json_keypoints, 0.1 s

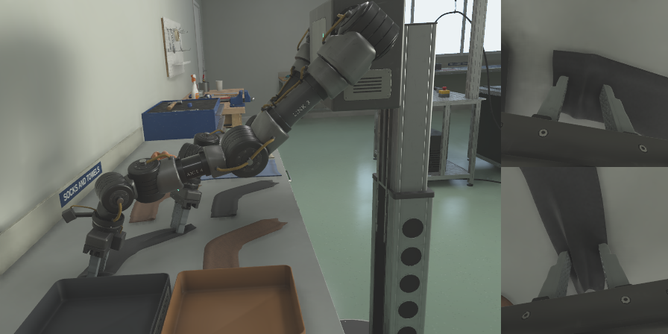R 564 88 837, 30 17 -94, 49 -87 0, 38. L 718 328 837, 34 -2 -94, -5 -100 0, 43. Base. Camera 338 1214 1321, 0 -96 -27, -100 1 -5
{"right": {"points": [527.8, 67.5, 949.0, 549.9, 113.6, 836.7, 578.4, 62.9, 836.5]}, "left": {"points": [677.2, 329.9, 949.3, 716.8, 296.4, 836.6, 720.1, 359.4, 836.6]}, "base": [0.0, 0.0, 0.000]}

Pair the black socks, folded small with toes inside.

{"right": {"points": [528.9, 68.1, 944.9, 550.7, 112.2, 832.0, 578.0, 63.7, 832.0]}, "left": {"points": [678.4, 330.0, 945.0, 717.2, 299.0, 831.9, 720.2, 357.0, 832.0]}}
